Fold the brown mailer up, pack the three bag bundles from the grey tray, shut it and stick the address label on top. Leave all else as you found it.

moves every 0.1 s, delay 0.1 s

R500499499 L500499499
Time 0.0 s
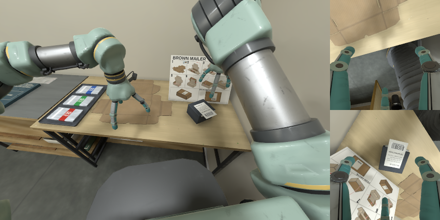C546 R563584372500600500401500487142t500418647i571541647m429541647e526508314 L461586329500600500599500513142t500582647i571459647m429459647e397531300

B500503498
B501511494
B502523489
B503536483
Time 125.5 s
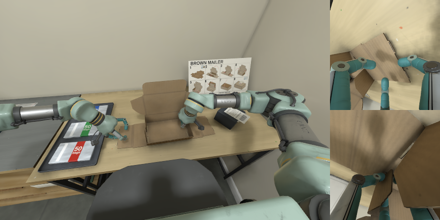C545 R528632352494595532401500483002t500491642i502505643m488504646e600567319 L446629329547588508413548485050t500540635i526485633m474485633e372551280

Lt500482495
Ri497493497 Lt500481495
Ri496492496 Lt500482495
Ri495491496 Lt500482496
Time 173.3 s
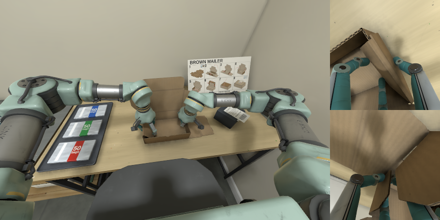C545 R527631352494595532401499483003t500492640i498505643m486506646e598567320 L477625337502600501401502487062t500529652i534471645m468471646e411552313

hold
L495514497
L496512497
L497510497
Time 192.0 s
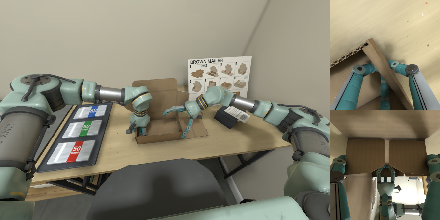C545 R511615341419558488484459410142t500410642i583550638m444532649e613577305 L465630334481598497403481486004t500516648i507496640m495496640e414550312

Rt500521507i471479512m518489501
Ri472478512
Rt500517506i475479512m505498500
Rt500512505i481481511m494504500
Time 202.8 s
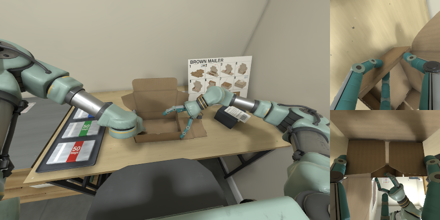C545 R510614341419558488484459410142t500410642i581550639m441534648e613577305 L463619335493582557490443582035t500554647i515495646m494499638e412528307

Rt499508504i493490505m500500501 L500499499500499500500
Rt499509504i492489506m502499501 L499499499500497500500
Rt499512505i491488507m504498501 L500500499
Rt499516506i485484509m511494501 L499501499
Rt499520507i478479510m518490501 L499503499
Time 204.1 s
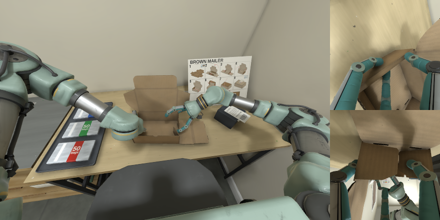C545 R510614342419558488484459410105t500433647i556532649m457525647e613577306 L463621335491582557488442581036t500557644i518498646m497502635e413531309

hold
Rt500501500i503502499m497502500 Lt500497503
Lt500495503
Rt500501500i502502499m498501500 Lt500493503
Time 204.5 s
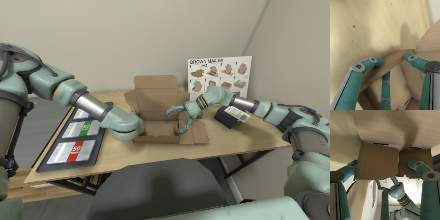C545 R510614342419558488484459410111t500432646i559534648m453527647e613577306 L463621335491581558488442580036t500557647i518497646m497501636e413531309

L500507499498495499500t500490502
Ri502501499 L500509499498491499500t500487501e510507506
L500511499498491500500t500486499m507500496
Rm499500500 L499512498
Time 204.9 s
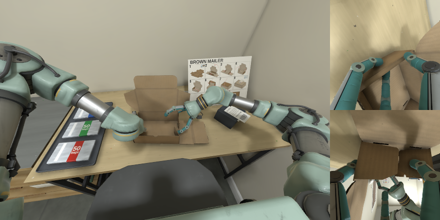C545 R510615342419558488484459410113t500432646i561535647m452528647e613577306 L463622336487580558482440578036t500556648i518498646m497501636e417531310

L499512498
hold
L498510498496500499500
hold
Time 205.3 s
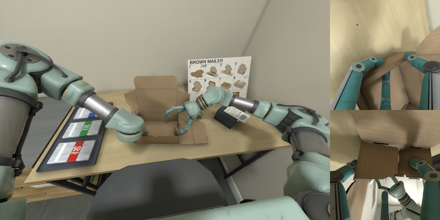C545 R510615342419558488484459410114t500432646i562535646m452528647e613577306 L463622336486580559481440578036t500557647i519498646m497502635e418531311

hold
L499511498496499499500
L499513498
L499514498496499500500t500497499
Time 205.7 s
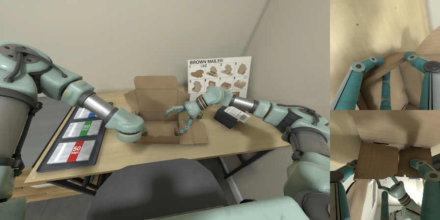C545 R510615342419558488484459410114t500432646i562535646m452528647e613577306 L463622336485580558479440577037t500557647i518499645m496501635e417532311

Rm499501500 L499514497t500494499
Lt500490499
Lt500482500
Lt500477500
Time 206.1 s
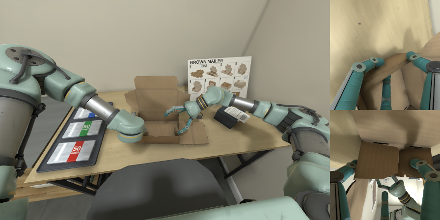C545 R510615342419558488484459410114t500432646i562535646m451528647e613577306 L463624335484580558478440577039t500561645i517499645m495502636e418533311

Lt500477499
hold
Rt500492501i507505500m480512500
Rt500489501m481511500
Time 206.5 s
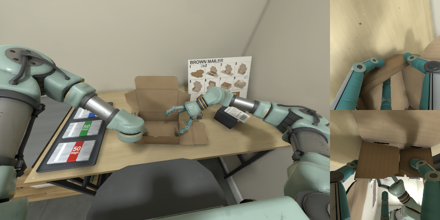C545 R510615341419557488484458411115t500432646i562535646m451529647e614577305 L463624335485581557477441578035t500554646i515499644m493501637e417533311

Rt500485499i511507498m479512497
Rt500481493i514508493m481511491
Rt500480489i517510489m481511488
Rt500484488i514508489m485508489
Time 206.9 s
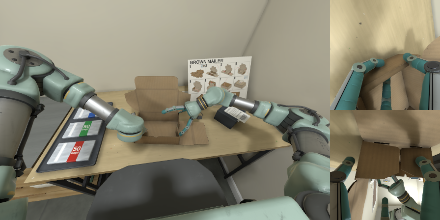C545 R511615341419557488484458411142t500412643i576544643m424544643e614577305 L463624335485581556477442578034t500554646i515499644m493501637e417534311

Rt500488491i509505493
Rt500491493
Rt500495495
hold
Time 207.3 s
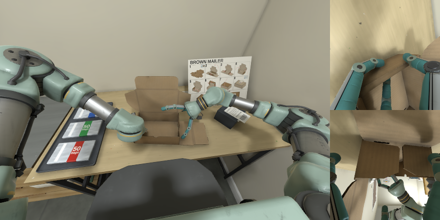C545 R510615341419557488484458411142t500396631i587550634m413550634e614577305 L463624335485581556477442578034t500553646i515499644m493501637e417534311

hold
Rt500501500
R503498500t500502501
R506498500t500503502
R512497501t500503503
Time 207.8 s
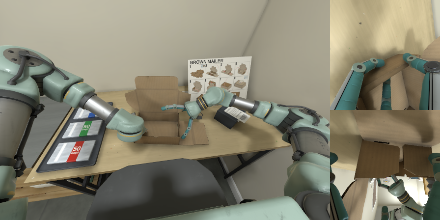C545 R511615342419557488484458410142t500396630i588551634m412550634e614577305 L463624335485581556477442578034t500553646i515499644m493501637e417534311

R516496501
R522494503t500502503
R528493503t500501502
R533491503500501499500
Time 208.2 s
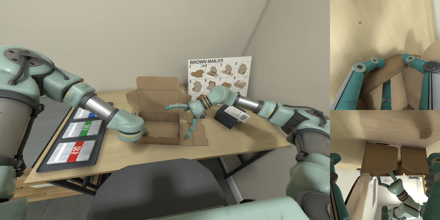C545 R517613342419557488484459410142t500399633i588551634m412550634e618575302 L463625335485581556478442578032t500551646i514499644m492501637e417534311

R535489501500502497500
R530486497501503493500 L501504497
R523484492501505489500 L501503497
R517481487501507485500 L499501498t500511502
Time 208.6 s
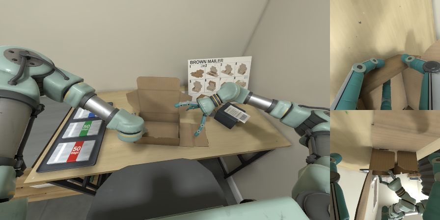C545 R528610343422561490480460411142t500399634i588551634m412550634e623570296 L463625335485582556478442579028t500545645i514499644m492500638e417534311

R513479484501508482500 L499499498t500519502
R512479482501509480500 L499498498t500522500
R511480483501509481500 L499497498t500515499
R508486488501507486500 Lt500498499m511502494
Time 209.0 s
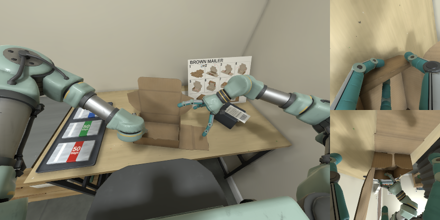C545 R534604338436577498463467413142t500399634i588551634m412550634e626561294 L463624335485582555479443579041t500564647i515498645m493499638e417533311

Lt500490501
hold
hold
hold
